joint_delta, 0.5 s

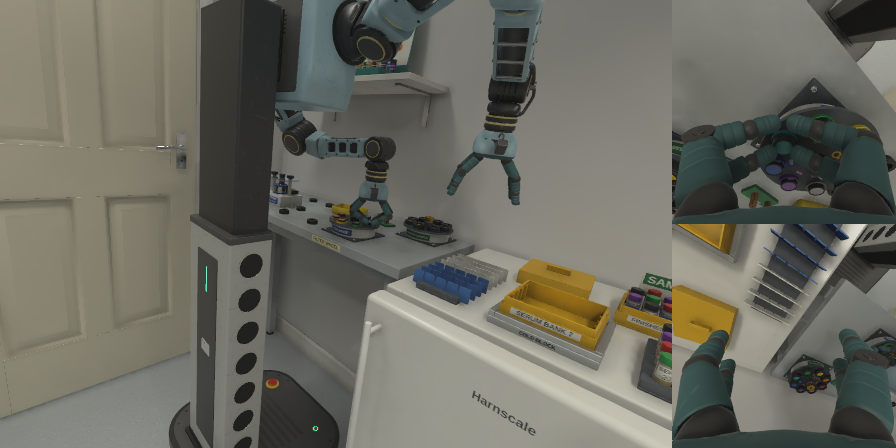R joints 61 120 -86 135 87 -55 -105, 276 -416 1051, 14 9 -99, -51 86 1, 112, tips 19 -66 131, 19 66 131, -19 66 131, -19 -66 131. L joints 32 -7 -84 84 28 -96 35, 266 -118 895, 6 5 -100, -64 77 0, 4, tips 19 10 109, 19 -10 109, -19 -15 112, -19 14 111. Torso joints 857. Base. Camera -474 -713 1130, 69 68 -25, 72 -69 11

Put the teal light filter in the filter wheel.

R500499501499501499500500t500500500i500500500m500500500r500500500 L497501497488498512496501t500500500i500501500m500525474r500475473 B500500500
